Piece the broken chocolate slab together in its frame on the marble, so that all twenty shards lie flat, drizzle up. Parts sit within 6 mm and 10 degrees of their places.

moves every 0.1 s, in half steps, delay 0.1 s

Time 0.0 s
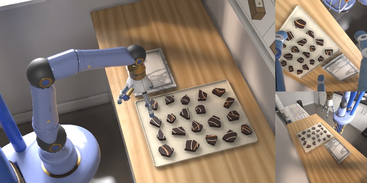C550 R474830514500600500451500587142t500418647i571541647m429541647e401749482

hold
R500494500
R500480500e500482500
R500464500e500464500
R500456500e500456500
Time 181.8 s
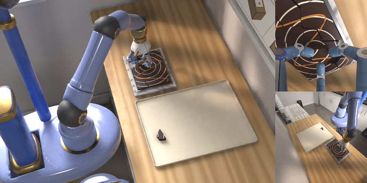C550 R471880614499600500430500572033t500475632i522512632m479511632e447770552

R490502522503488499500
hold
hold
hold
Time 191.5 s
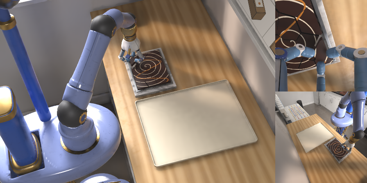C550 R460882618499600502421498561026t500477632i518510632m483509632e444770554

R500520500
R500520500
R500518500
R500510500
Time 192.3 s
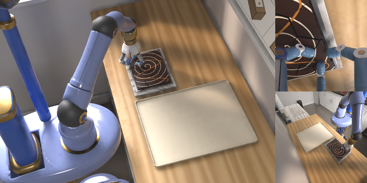C550 R460887619500600503421498561026t500477632i518509632m483510632e444773556

hold
hold
R498500499t500505497i495495497m505496497
Rt500502499i498498499m502499499
R500498500t500499500i501500500m499500500
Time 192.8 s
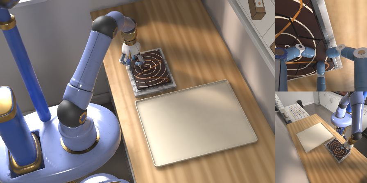C550 R460887619500600503420498560026t500477632i518509632m483509632e444773556

Rt500498500i501501500m499501500
Rt500497500i502501500m498501500
Rt500495500i505504500m494504500
Rt500492501i509506500m491506500
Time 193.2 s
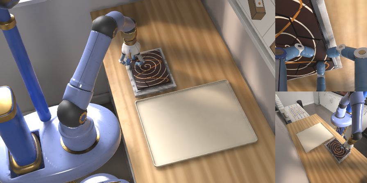C550 R460887619500600503420498560029t500475633i519510633m482510632e444773556

Rt500494500m492505500
hold
hold
R500498500
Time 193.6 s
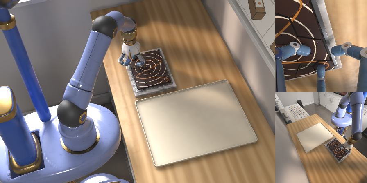C550 R460887619500600503420498560047t500468633i527515633m473515632e444773556

R500488500
R500480500500502500500
R503478497500514500500
R508478494500528500500
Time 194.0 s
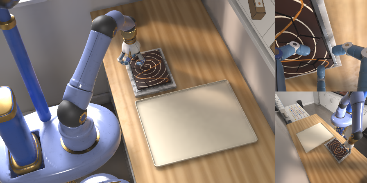C550 R460885619500600503420498561048t500468633i528516633m473516632e444771555

R515470493497554501500
R521458488497578501500
R524452487497586501500
R526450486497588501500
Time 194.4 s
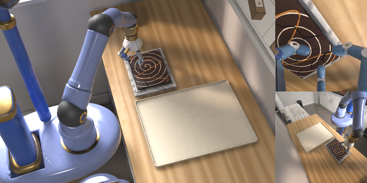C550 R463878617500600502450498587048t500468633i528516633m473516632e441768553

R525450488497588501500
R524452487499584502500e477482494
R516464491500564500500e480488497
R510478495498538499500
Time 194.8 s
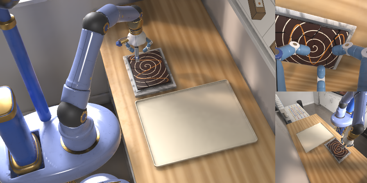C550 R469867614500600501514499599048t500468633i528516633m473516632e437763551

R508492496498518499500
R503498499
hold
hold
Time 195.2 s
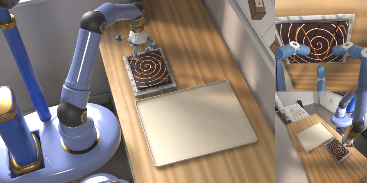C550 R470865613500600500532500595048t500468633i528516633m473516632e436762551

R502484494t500499502i502502503m497502503
R503468486t500495507i507505510m492504510
R505468472t500488513i511507513m488507513
R509476463t500485511i513507510m487507510
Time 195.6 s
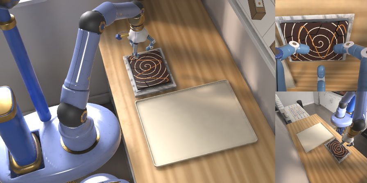C550 R471860611500600501532499595059t500464637i533519639m467519639e435760549

R512482460m492505505
R511490462
R508496471
R505498480t500498500
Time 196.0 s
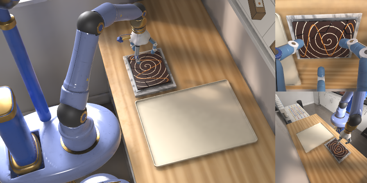C550 R473857603500600501532499595083t500451647i543525647m457525647e435756543

hold
hold
hold
hold
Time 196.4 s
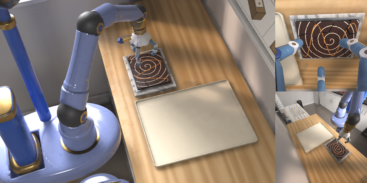C550 R474857601500600500532500595084t500450647i543525647m457525647e435755541

hold
hold
hold
hold
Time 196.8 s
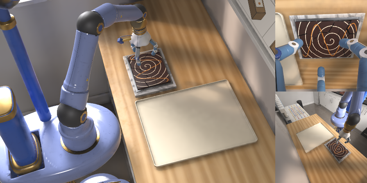C550 R474857601500600500532500595084t500450647i543525647m457525647e435755541

hold
hold
hold
hold
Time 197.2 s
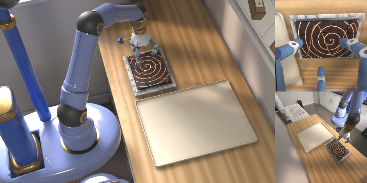C550 R474857601500600500532500595084t500450647i543525647m457525647e435755541

done
